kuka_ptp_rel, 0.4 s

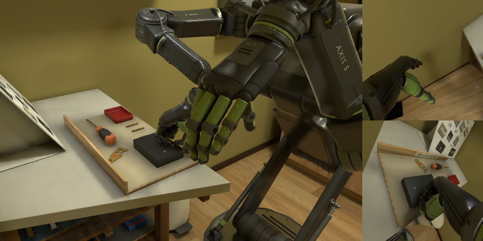R joints 91 19 -112 114 -118 101 -33, 413 -98 32, -2 -1 -100, 66 -75 -1, 0, tips 17 36 105, 19 56 107, 6 43 74, -10 40 66, -21 39 59. L joints 63 22 -18 98 31 -115 22, 558 226 265, 0 0 -100, -100 0 0, 96, tips 15 12 123, 21 -106 124, 4 -106 125, -13 -107 122, -28 -104 102. Torso joints 397. Base. Camera 833 483 470, -55 -71 -44, -80 60 2

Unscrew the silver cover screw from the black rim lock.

R: PTP_REL {A1 3.27, A2 5.17, A3 -4.67, A4 7.30, A5 -10.71, A6 -10.36, A7 -14.53}
R: SET_thumb({thumb_x 0.6, thumb_y 2.6, thumb_z 0.4})
R: SET_index({index_x 0.8, index_y -1.0, index_z -0.1})
R: SET_middle({middle_x 0.1, middle_y 0.1, middle_z -3.7})
R: SET_ring({ring_x 0.0, ring_y -0.1, ring_z -2.1})
R: SET_little({little_x -0.2, little_y 1.1, little_z -2.2})
L: PTP_REL {A1 -0.03, A2 0.00, A3 0.00, A4 0.06, A5 -0.01, A6 -0.01, A7 0.02}
